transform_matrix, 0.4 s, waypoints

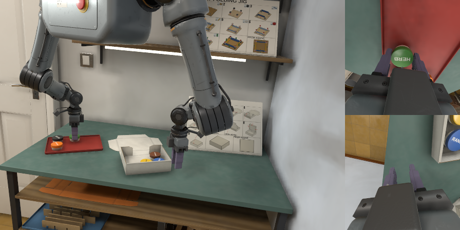R 293 -126 95, 0 0 -100, 58 82 0, 34. L 238 506 36, 0 0 -100, -57 -82 0, 52. Base. Camera -521 -678 603, 77 56 -30, 61 -79 8
right matrix: -0.818 0.575 -0.001 0.293 0.575 0.818 -0.003 -0.126 -0.001 -0.003 -1.000 0.095; gripper: 0.034
left matrix: 0.822 -0.570 -0.005 0.238 -0.570 -0.822 -0.002 0.506 -0.003 0.004 -1.000 0.036; gripper: 0.052
base: 0.000 0.000 0.000

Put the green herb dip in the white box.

left matrix: 0.822 -0.569 0.004 0.240 -0.569 -0.822 -0.005 0.478 0.006 0.002 -1.000 0.099; gripper: 0.049
